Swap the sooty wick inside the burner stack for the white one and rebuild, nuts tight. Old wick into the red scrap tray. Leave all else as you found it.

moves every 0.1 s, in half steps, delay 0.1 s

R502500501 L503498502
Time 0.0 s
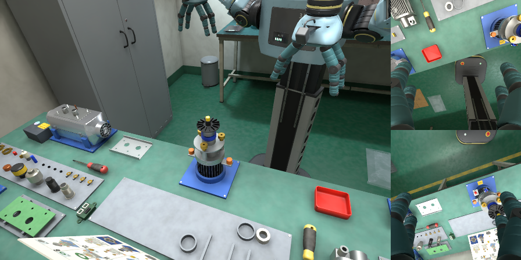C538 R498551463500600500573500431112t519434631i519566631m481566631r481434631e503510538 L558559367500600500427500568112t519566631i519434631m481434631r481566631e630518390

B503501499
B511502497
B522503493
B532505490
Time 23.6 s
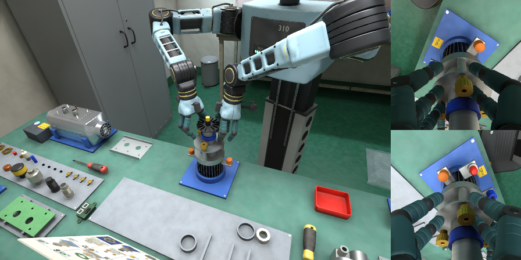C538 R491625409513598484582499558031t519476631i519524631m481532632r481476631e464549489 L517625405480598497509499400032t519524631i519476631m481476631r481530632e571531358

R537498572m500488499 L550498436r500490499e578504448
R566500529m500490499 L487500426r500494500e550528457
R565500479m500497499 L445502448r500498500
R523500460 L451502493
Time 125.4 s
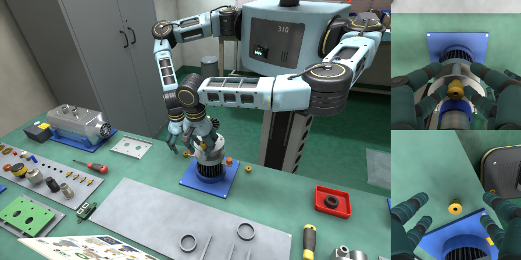C538 R474659430505600493582500558070t519456631i519543631m481543631r481457631e464563498 L496624385507599508409503542035t518526631i519475631m481483631r481517630e565561358

hold
L503500502
hold
Lm500520491r500481491
Lm500509497r500491497
Lm500499500r500501500
Lt500503500i500497500m500497500r500503500
Lt500505500i500495500m500496500r500504500
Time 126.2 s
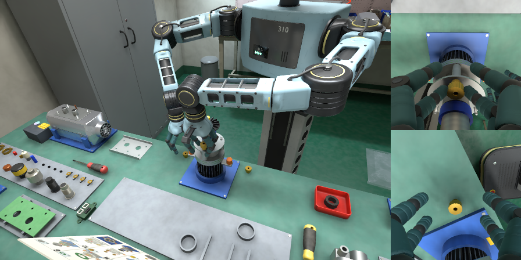C538 R474659430505600493582500558070t519456631i519543631m481543631r481457631e464563498 L496624385506599508409503542035t518526631i519475631m481482631r481518630e565561358

Lt500502500i500497500
Li500499500m500494500r500506500
Lm500494500r500506500
Lm500495500
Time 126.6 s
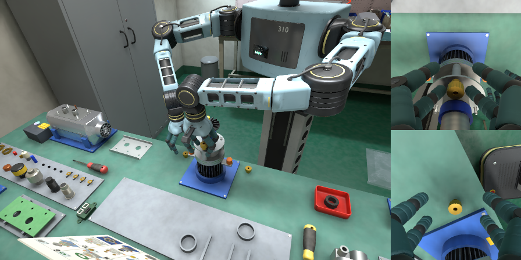C538 R474659430505600493582500558070t519456631i519543631m481543631r481457631e464563498 L496624386506599508409503542041t518529631i519471631m481477631r481523630e565561358

hold
Lr500502501
Lm500499500
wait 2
L503500499507500500500t500499500i500501500m500501500r500498500
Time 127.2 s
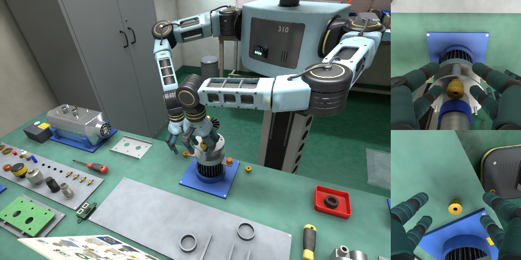C538 R474659430505600493582500558070t519456631i519543631m481543631r481457631e464563498 L496624385506599508409503542041t518529631i519471631m481472631r481528631e565561358

L502502497513500498500t500488497i500517495m500517495r500482495
L502504497517500498500t500496500i500504500m500504500r500496500
L499506495518500497500t500486496i500521493m500520493r500479493
L473504487t500503501i500496502m500495502r500505502
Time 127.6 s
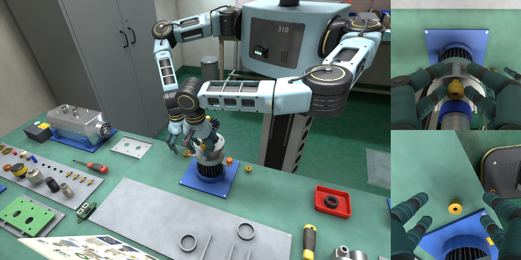C538 R474659430505600493582500558070t519456631i519543631m481543631r481457631e464563498 L496625385508599515409501542026t518522630i519480630m481480630r481519630e566562358

L457502475t500504501m500494502r500507502
L491500463m500494502r500509502
L544500463m500497501r500504501
L574498496m500499500r500501500
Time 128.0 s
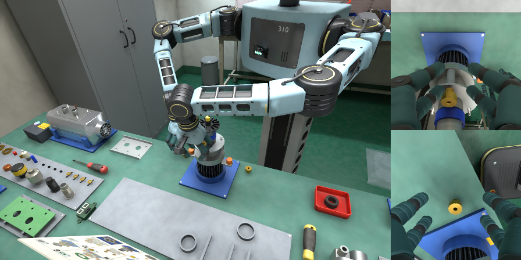C538 R474659430505600493582500558070t519456631i519543631m481543631r481457631e464563498 L492625381509598519409500542030t518523631i519478631m481475631r481524631e562564361

L567498540m500501500
L509498565i500499500
L453500570r500492499
L431498520r500488498
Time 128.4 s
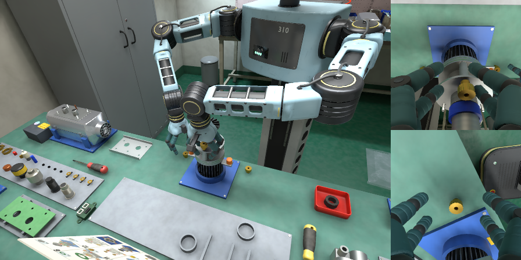C538 R474659429505600494582500558070t519456631i519543631m481543631r481457631e464563498 L499625384508598519409500541031t518524631i519477631m481475632r481533632e569564355

L443498467r500495499
L498500435m500504499r500499500
L552500437m500511498
L576500484m500509498e564494444
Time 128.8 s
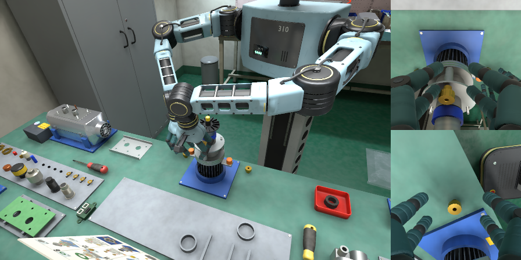C538 R474659430505600493582500558070t519456631i519543631m481543631r481457631e464564498 L492625382509598519409500542032t518524631i519476631m481472632r481524631e562564361

L566498538m500503499e543494465
L509496569m500501500
R502498504 L455498571m500499500
L433498521r500489498
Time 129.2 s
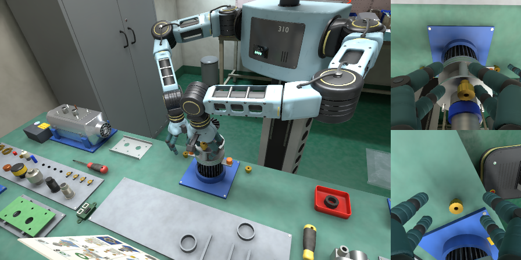C538 R474659429505600494582500558070t519456631i519543631m481543631r481457631e464563498 L499625386508598519409500541032t518524631i519476631m481477631r481530632e569563355

L441498466r500496499
L498500435
L552502437m500511499
L578500485m500509499
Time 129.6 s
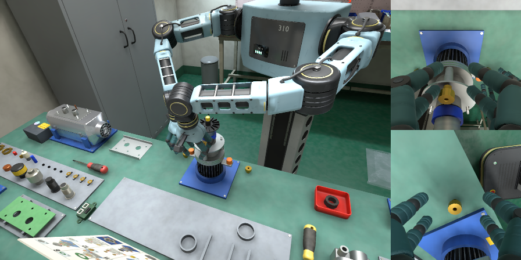C538 R474659430505600493582500558070t519456631i519543631m481543631r481457631e464563497 L492625382509598519409500542032t518524631i519476631m481472631r481524631e562563362

L566498538m500503500
L508496567
L455498571m500499500
L433498521r500489499
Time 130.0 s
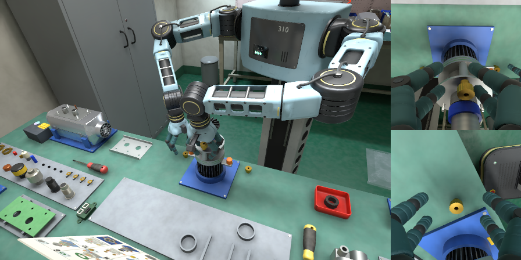C538 R474659429505600494582500558070t519456631i519543631m481543631r481457631e464563498 L499625386508598519409500541032t518524631i519476631m481477631r481530632e569563355

L443500467r500496499
L498500435r500499500
L551502435m500511498
L576500484m500509499
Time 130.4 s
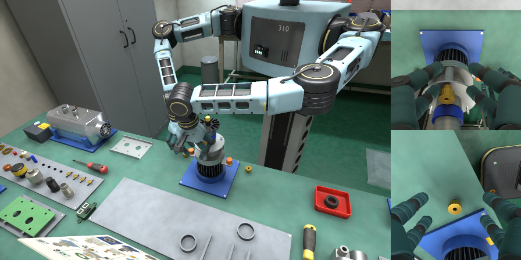C538 R474659430505600493582500558070t519456631i519543631m481543631r481457631e464563497 L492625382509598519409500542032t518524631i519476631m481472632r481523631e562563361

L566498538m500503500
L509496569
L455498571m500499500
L433498521r500489498
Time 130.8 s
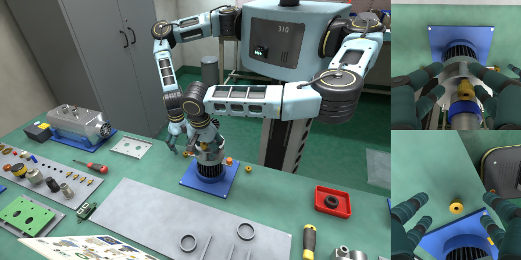C538 R474659429505600494582500558070t519456631i519543631m481543631r481457631e464563498 L499625386508598519409500541032t518524631i519476631m481477631r481530632e569563355

L441498466r500496499
L498500435r500499500
L550500436m500511498
L576500484m500509499
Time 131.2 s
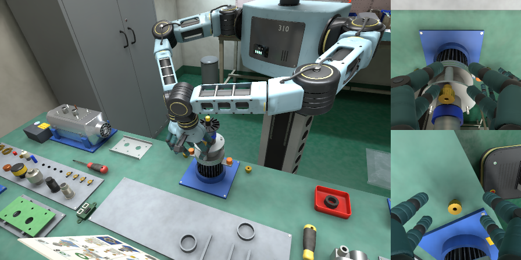C538 R474659430505600493582500558070t519456631i519543631m481543631r481457631e464563497 L492625382509598519409501542032t518524631i519476631m481472632r481524631e562563362

L566498538m500503500
L510496568
L455500571m500499500
L433498521r500489498
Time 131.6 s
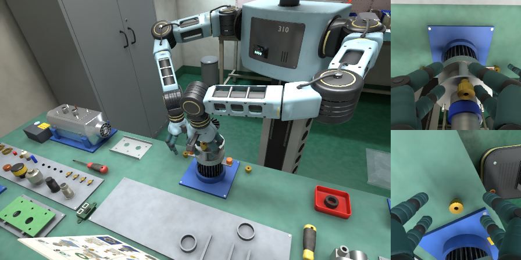C538 R474659429505600494582500558070t519456631i519543631m481543631r481457631e464563498 L499625386508598519409500541032t518524631i519476631m481477631r481530632e569563355

L441498471r500496499
L487500463
L528500484m500511498
L542500503m500512498
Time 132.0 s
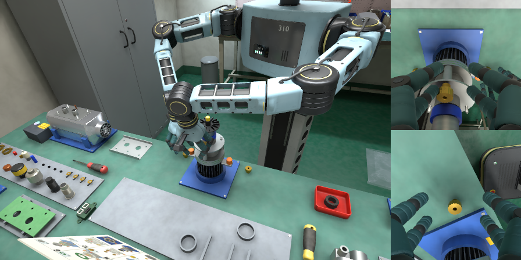C538 R474659430505600493582500558070t519456631i519543631m481543631r481457631e464563497 L492625384509598519409500542032t518524631i519476631m481470632r481524631e561563362

Lm500508498
Lm500502500
Lm500499501
Lm500497501
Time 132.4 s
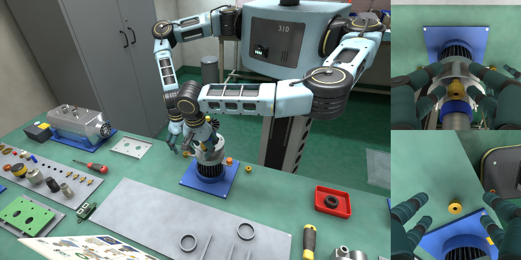C538 R474659430505600493582500558070t519456631i519543631m481543631r481457631e464563498 L496625385508598519409500542032t518524631i519476631m481478630r481524631e566563358

hold
Lm500499500
L500498500
L474498490
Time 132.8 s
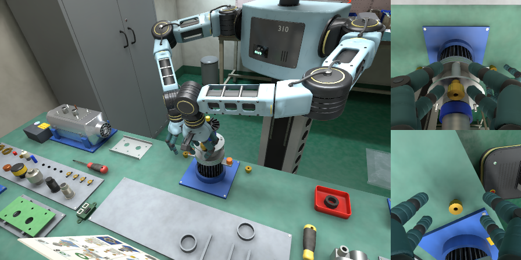C538 R474659430505600493582500558070t519456631i519543631m481543631r481457631e464563498 L496625385509598519409500542032t518524631i519476631m481476631r481524631e566564358

L457498478
L493500464
L545500461
L574498496
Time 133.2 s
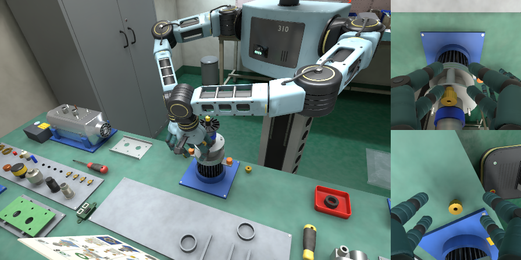C538 R474659430505600493582500558070t519456631i519543631m481543631r481457631e464563497 L492625381509598519409500542032t518524631i519476631m481476631r481524631e562563361

L565498539
L508498567
L455500571
L432498523r500489499
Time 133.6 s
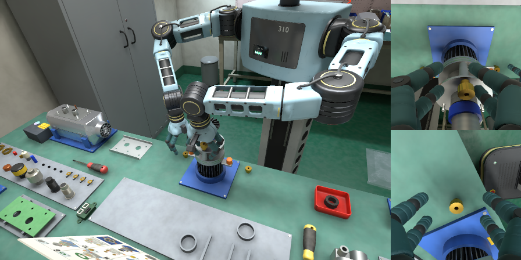C538 R474659429505600494582500558070t519456631i519543631m481543631r481457631e464563498 L499625384508598519409500541032t518524631i519476631m481476631r481533632e569563355

L443498467r500496500
L498500435r500499500
L550500436m500511498
L575500485m500509499
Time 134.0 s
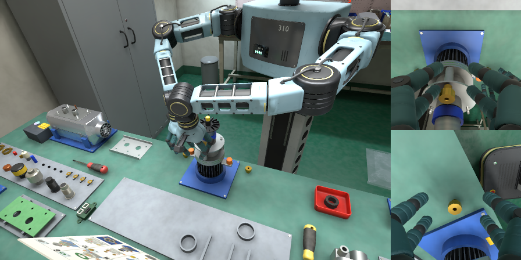C538 R474659430505600493582500558070t519456631i519543631m481543631r481457631e464563497 L492625382509598519409501542032t518524631i519476631m481472632r481524631e562564361

L566498538m500503500
L509496569m500500501
L455498571m500499500
L433498521r500489498
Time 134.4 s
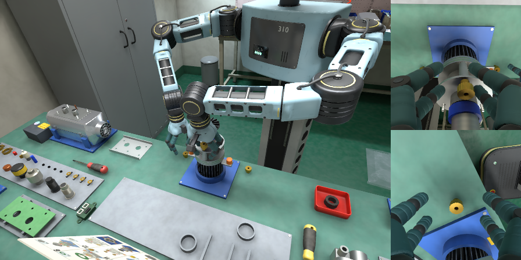C538 R474659429505600494582500558070t519456631i519543631m481543631r481457631e464563498 L499625386508598519409500541032t518524631i519476631m481477631r481530632e569564355

L443498467r500496499
L498500435r500499500
L550500436m500511498
L576500484m500509498e565492443
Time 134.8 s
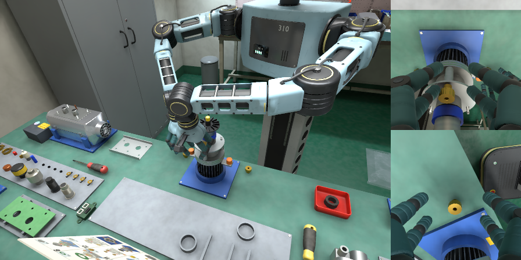C538 R474659430505600493582500558070t519456631i519543631m481543631r481457631e464563497 L492625382509598519409500542032t518524631i519476631m481472632r481524631e562564362

L566498538m500503500
L509496569m500500501
L455500571
L431498520m500499500r500489498
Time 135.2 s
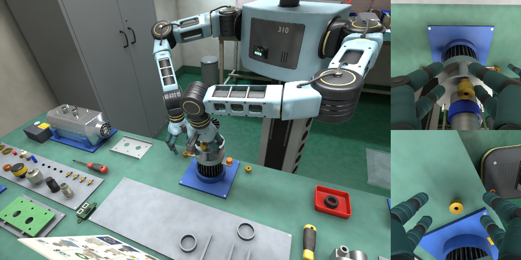C538 R474659429505600494582500558070t519456631i519543631m481543631r481457631e464563498 L499625386508598519409500541032t518524631i519476631m481477631r481530632e569563355

L442498465r500496499
L498500435r500499500
L553502436m500512498
L578502485m500509498
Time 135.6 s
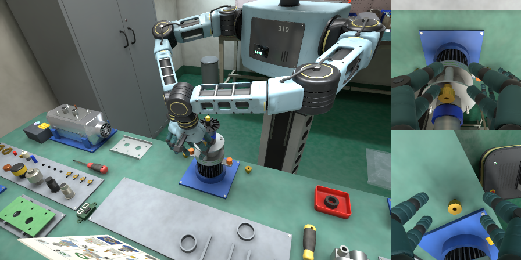C538 R474659430505600493582500558070t519456631i519543631m481543631r481457631e464564498 L492625382509598519409500542032t518524631i519476631m481472632r481524631e562563362

L568498539m500503500
L509496569
L455498571m500499500r500493499
L431498520m500499500r500489498
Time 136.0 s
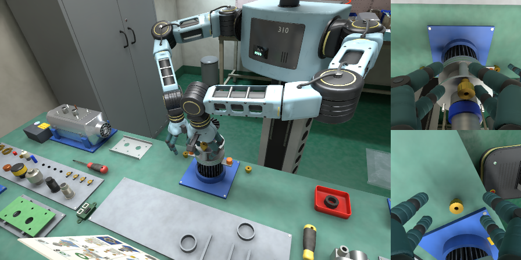C538 R474659429505600494582500558070t519456631i519543631m481543631r481457631e464563498 L499625384508598519409500541032t518524631i519476631m481477631r481533632e569563355

L441498466r500496499
L498500435
L551502435m500512498
L576502484m500509499
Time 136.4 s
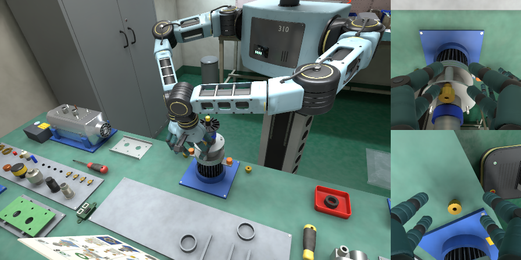C538 R474659430505600493582500558070t519456631i519543631m481543631r481457631e464564498 L492625382509598519409500542032t518524631i519476631m481472632r481524631e562563361

L568498539m500503500
L509496569
L454498573m500499500
L433498521r500489499
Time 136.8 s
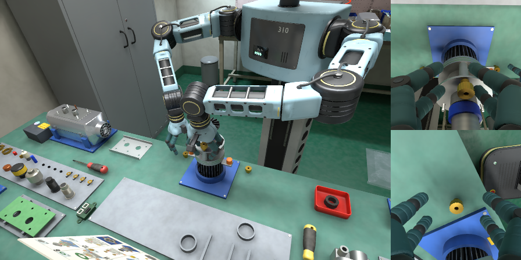C538 R474659429505600494582500558070t519456631i519543631m481543631r481457631e464563498 L499625385508598519409500541032t518524631i519476631m481477631r481530632e569563355

L443498467r500496500
L499500433r500499500
L550502436m500511499
L576500484m500509499
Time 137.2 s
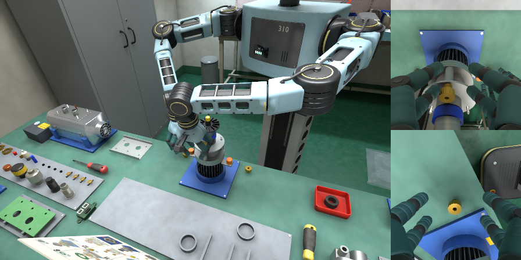C538 R474659430505600493582500558070t519456631i519543631m481543631r481457631e464564498 L492625382509598519409500542032t518524631i519476631m481472632r481524631e562563361

L570498535m500503500
L523496548
L484498539m500499500
L474498517r500487498
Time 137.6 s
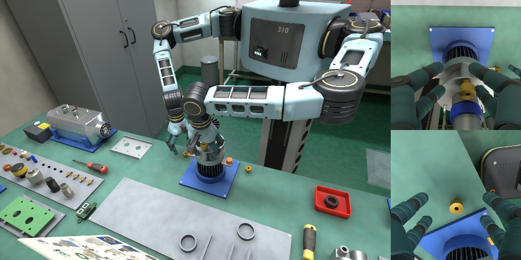C538 R474659429505600494582500558070t519456631i519543631m481543631r481457631e464563498 L499625384508598519409500541032t518524631i519476631m481477631r481533632e570563354

L480500502r500490498
Lr500497500
hold
Lr500502501
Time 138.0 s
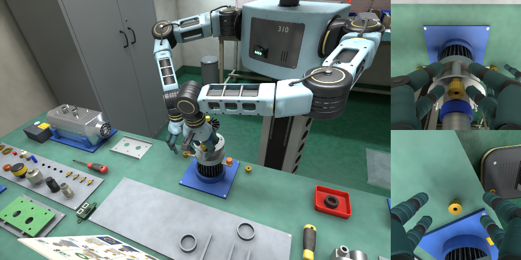C538 R474659430505600493582500558070t519456631i519543631m481543631r481457631e464564498 L496625385509598519409500542032t518524631i519476631m481476631r481523631e566563358

L503498502r500501500
hold
L498498499
L472498489
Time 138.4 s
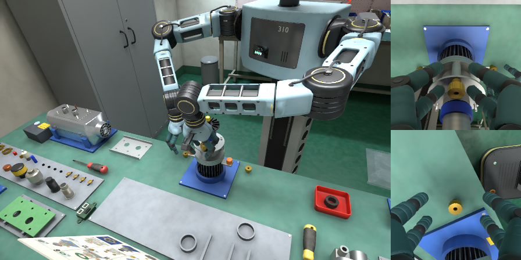C538 R474659430505600493582500558070t519456631i519543631m481543631r481457631e464564498 L496625385509598519409500542032t518524631i519476631m481476631r481524631e566563358

L456498477
L493498464
L547500462
L575498497
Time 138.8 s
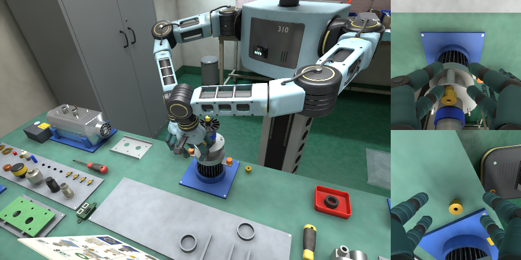C538 R474659430505600493582500558070t519456631i519543631m481543631r481457631e464564498 L492625381509598519409501542032t518524631i519476631m481476631r481524631e562563361

L565498539
L506498566
L452500572
L432498523r500488499
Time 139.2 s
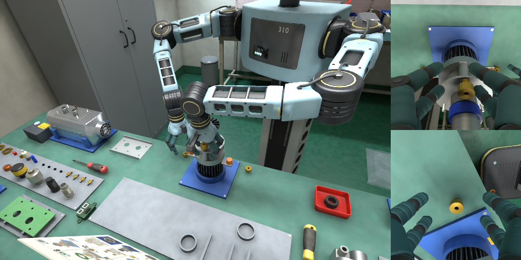C538 R474659429505600494582500558070t519456631i519543631m481543631r481457631e464563498 L498625385508598519409500541032t518524631i519476631m481476631r481530632e569563355

L443498470r500495499
L500500436r500499500
L551502435m500511498
L576500484m500509498
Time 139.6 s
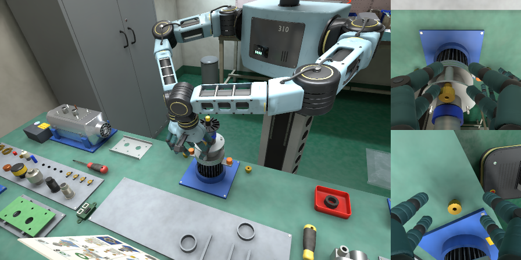C538 R474659430505600493582500558070t519456631i519543631m481543631r481457631e464564498 L492625382509598519409501542032t518524631i519476631m481472632r481523631e562564361

L565498539m500503499
L509496569
L454498573m500499501
L433498521r500489498
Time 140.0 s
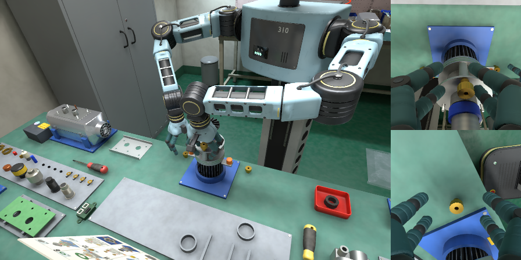C538 R474659429505600494582500558070t519456631i519543631m481543631r481457631e464563498 L499625385508598519409500541032t518524631i519476631m481477631r481530632e569564355

L443498467r500496499
L498500435
L550500436m500511498
L576500484m500509498
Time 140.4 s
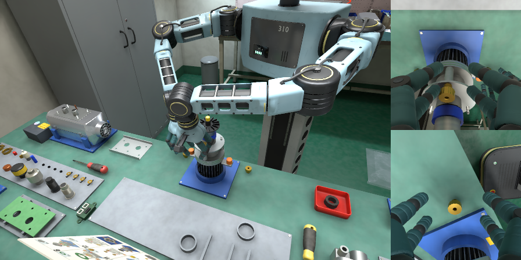C538 R474659430505600493582500558070t519456631i519543631m481543631r481457631e464564498 L491625384509598519409501542032t518524631i519476631m481470632r481524631e562564361

L566498538m500503499
L509496569
L455498571m500499500
L433498521r500489499
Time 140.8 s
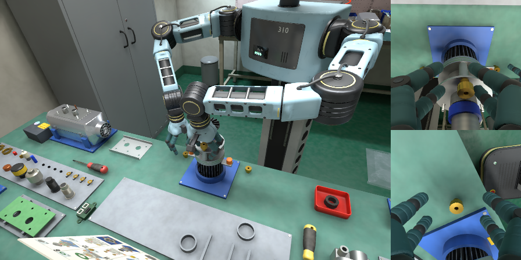C538 R474659429505600494582500558070t519456631i519543631m481543631r481457631e464563498 L499625385508598519409500541032t518524631i519476631m481477631r481530632e569564355

L443498467r500496500
L498500435r500499500
L550500436m500511499
L576500484m500509499e567496444
